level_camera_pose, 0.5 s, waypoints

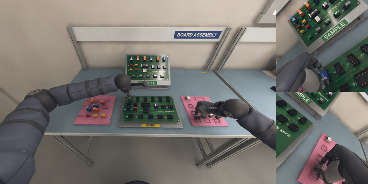R 342 493 340, 0 100 0, 2 0 100, 3, tips 15 32 124, 16 57 125, 6 44 72, -10 40 65, -21 39 59. L -53 465 467, 0 100 0, -1 0 -100, 14, tips 15 -26 124, 16 -65 125, 7 -45 63, -10 -43 56, -22 -42 51. Base. Camera 516, 0 67 74, 100 0 0
R585623335500600500502500600003t500500500i500500500m500500500r500500500l500500500 L487616367500600500499500400014t500500500i500500500m500500500r500500500l500500500 B500500500

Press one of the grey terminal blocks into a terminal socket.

R585621335500600500501500600000t502514496i502488496m500500495r500500495l501500496 L487616367500600499498499400000t500499500i500501500r500501500l501500500
